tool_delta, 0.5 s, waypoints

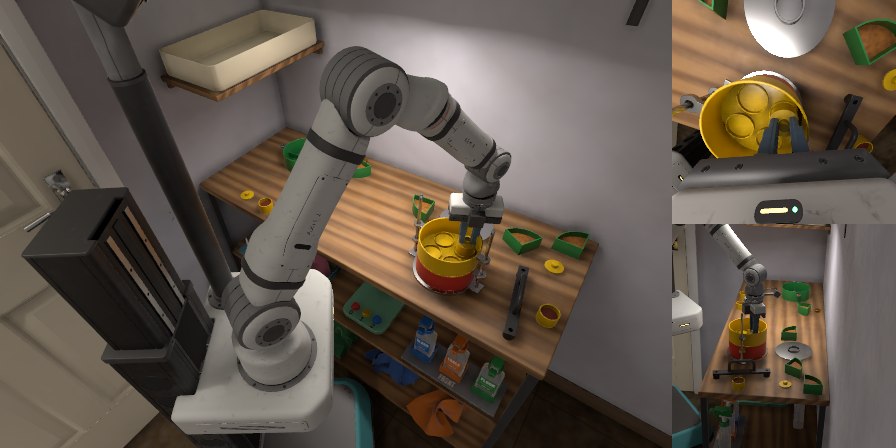R 270 691 637, -1 100 0, 98 1 -17, 15. Base. Camera 810, -5 70 72, 100 7 0

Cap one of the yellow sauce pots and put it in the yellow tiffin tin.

R500500489500500500509 B500500500
